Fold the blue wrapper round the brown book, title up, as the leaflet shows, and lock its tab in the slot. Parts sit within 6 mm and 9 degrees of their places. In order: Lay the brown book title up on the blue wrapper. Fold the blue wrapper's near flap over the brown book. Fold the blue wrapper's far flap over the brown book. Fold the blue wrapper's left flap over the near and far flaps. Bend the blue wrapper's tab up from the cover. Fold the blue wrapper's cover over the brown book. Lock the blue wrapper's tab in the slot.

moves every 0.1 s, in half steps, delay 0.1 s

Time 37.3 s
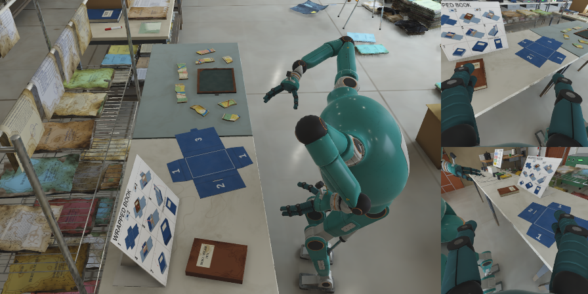C540 R566750629454532418414503550126t500425646i512574647m488574647e656721716 L562759489420537547551500586126t500575645i512426647m488426647e566681486

hold
R500492500e502510504 L500494500e489504501
R503476500501500501500e503518508 L501478499500500503500e477502501
R503456500502500504500e502514510 L503460500e476490505
R503446500e499506510 L501448501500500503500e479478511
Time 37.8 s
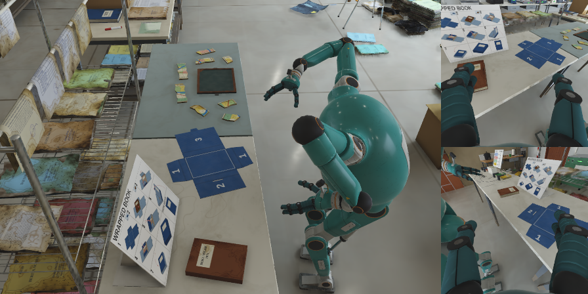C540 R566744629453532418413502550126t500425646i512574647m488574647e656724718 L562754489420536547551500586126t500575645i512426647m488426647e562681487

R501444501e496496507 L501444501e488470513
R500454503e496486504 L500454500e498464511
R499462501e496484504 L499462499e502464510
R497476500e494486503 L499474499500500497500e506466508
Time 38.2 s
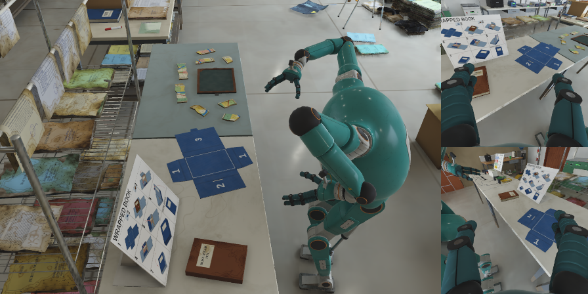C540 R567734629453532417413502550126t500425646i512574647m488574647e655722719 L563744489419536547551500586126t500575645i512426647m488426647e561674490

R494494500500502497500e492504503 L497490500e502480507
R496508502e494518500 L497504500500500497500
Re493518499
hold
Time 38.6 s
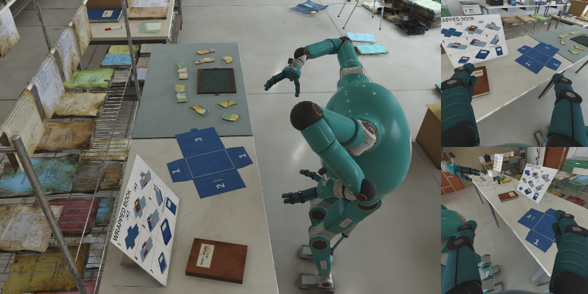C540 R566733630453532418414503550126t500425646i512574647m488574647e654724719 L562743489420537548551500586126t500575645i512426647m488426647e561671490

hold
hold
Lt500503499i500497499m500497499
Lt500512493i500488494m500488494
Lt500521486i500479487m500479487
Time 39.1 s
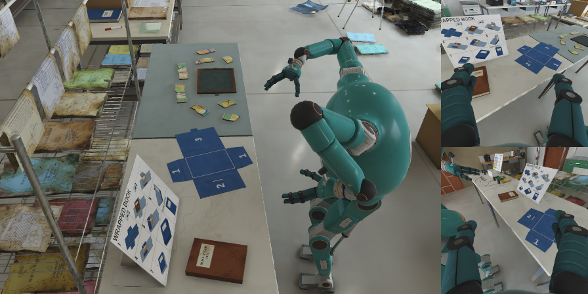C540 R566733629453532418414503550126t500425646i512574647m488574647e654724719 L562743489420537547551500586126t500579644i512422645m488422645e562671490

Lt500522482i500476484m500476484
Lt500516486i500482487m500482487
hold
hold
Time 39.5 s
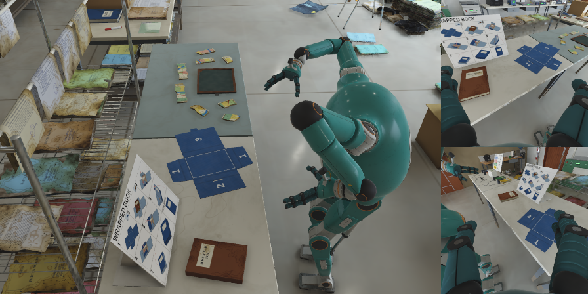C540 R566733629453532418414503550126t500425646i512574647m488574647e654724719 L562743489420537547551500586126t500601626i512399630m488399630e562671490

hold
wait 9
L521502497500504494500t500498502i500503502m500503502e509496490
L546506493501510490500t500495505i500506504m500506504e528486472
L574510489502518483500e553476456
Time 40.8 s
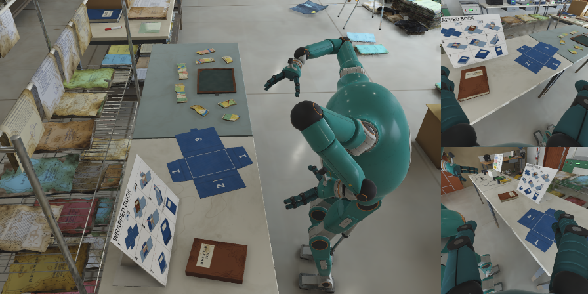C540 R566733630453532418414503550126t500425646i512574647m488574647e654724719 L565743489422539549553498585126t500601626i512400630m488400630e565670487

L595512484503522479500t500495504i500505503m500505503e564474450
L605508485504524477500i500502502m500502502e551490452
L608502487504526474500t500493505i500506504m500506504e528510460
L609492490504526474500t500499501i500501500m500501500
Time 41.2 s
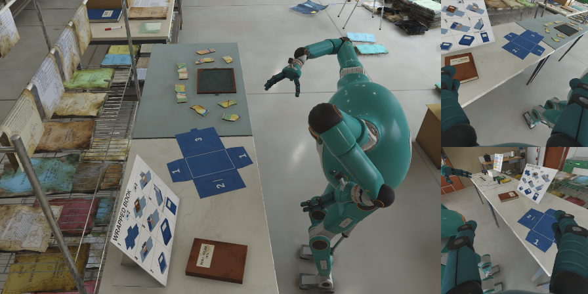C540 R566733629453532418414503550126t500425646i512574647m488574647e654724719 L586745486438548561565487575126t500595631i512405633m488405633e575668477

L607482494506524476500t500495503i500503502m500503502
L606470502507524474500t500502499i500499499m500499499
L602458506508522473500i500499499m500499499
L595446511510520474500e505502494
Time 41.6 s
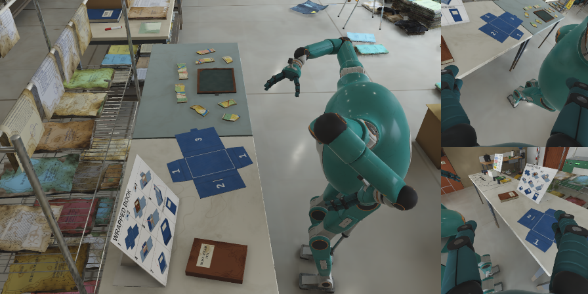C540 R566733629453532418414503550126t500425646i512574647m488574647e654724719 L609741486459555573573472563126t500593633i512407635m488407635e576671473

L591438512510518474500
L584430511510518477500
L577422507510516477500
L568414505512514478500
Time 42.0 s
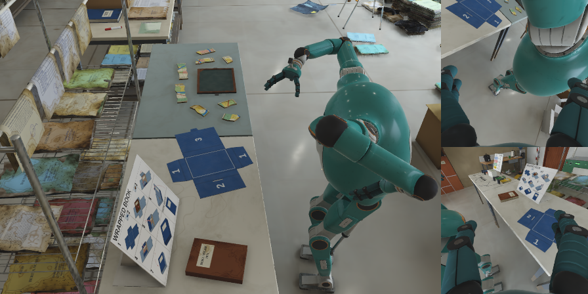C540 R566733629453532418414503550126t500425646i512574647m488574647e654724719 L629727488479556580573455551126t500595632i512406634m488406634e577672472

L561408504512512478500
L553402504513512479500
L541398505512510481500
L523394510512508484500
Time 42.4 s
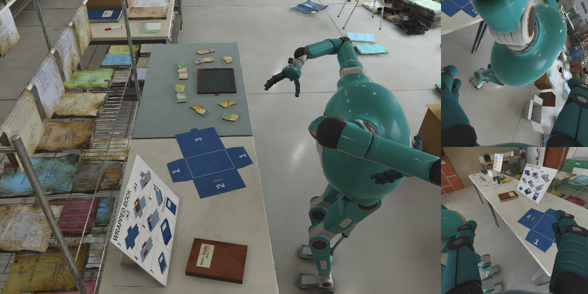C540 R566733629453532418414503550126t500425646i512574647m488574647e654724719 L642707489494552586569440541126t500595632i512406634m488406634e578672471

L507392517511508485500
L481398524509504490500e479484532
L456410531508502494500e470482545
L439432531506500497500e458506535
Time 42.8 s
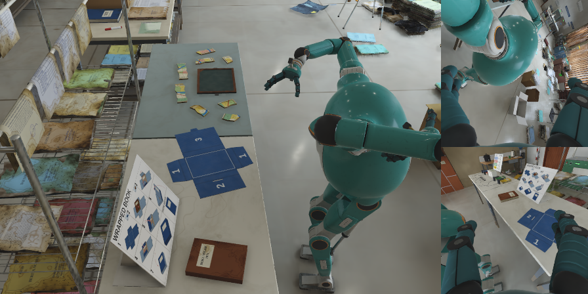C540 R566733629453532418414503550126t500425646i512574647m488574647e654724719 L642685493502546589565432534126t500595632i512406634m488406634e574669477

L431454529503496500500e450558496
L429472525e458600457
L427488521500494500500e467614446
Re501500499 L430498521499492501500e487610445
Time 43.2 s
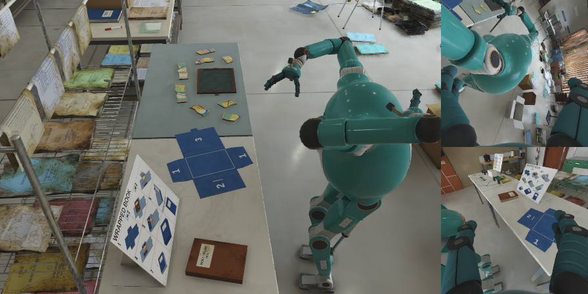C540 R566733630453532418414503550126t500425646i512574647m488574647e654724719 L627676499501545589563431534126t500595632i512406634m488406634e565687472

L432506519497492503500e502606448
L431516516496492502500e511606448
L433522512493492502500e524594452
Re497506500 L430528512493492502500e533590454
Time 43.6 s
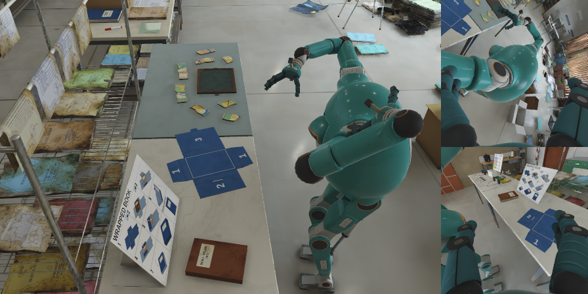C540 R566733630453532418414503550126t500425646i512574647m488574647e654723719 L612678503496548588562432539126t500595632i512406634m488406634e567709461

L431534511493490502500e542584457
L433540509492490500500e541578464
L431542505492488500500e549570466
L424552501489488501500e556570467
